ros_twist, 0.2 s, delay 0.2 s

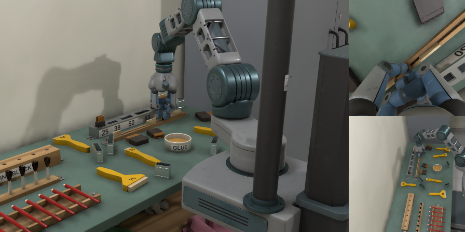R 611 -252 36, 0 0 -100, 100 2 0, 0, tips 0 -11 158, -15 0 128, 0 8 157, 23 0 97. Base. Camera -534 1012 615, 62 -72 -33, -75 -66 2

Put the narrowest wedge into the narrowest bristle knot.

twist: {linear: {x: 0.000, y: 0.002, z: 0.027}, angular: {x: 0.00, y: 0.00, z: 0.00}}
gripper: {position: 0.000}
thumb: {thumb_x: 0.000, thumb_y: 0.000, thumb_z: 0.000}
index: {index_x: 0.000, index_y: 0.000, index_z: 0.000}
middle: {middle_x: 0.000, middle_y: 0.000, middle_z: 0.000}
ring: {ring_x: 0.000, ring_y: 0.000, ring_z: 0.000}
cmd_vel: {linear: {x: 0.000, y: 0.000}, angular: {z: 0.00}}
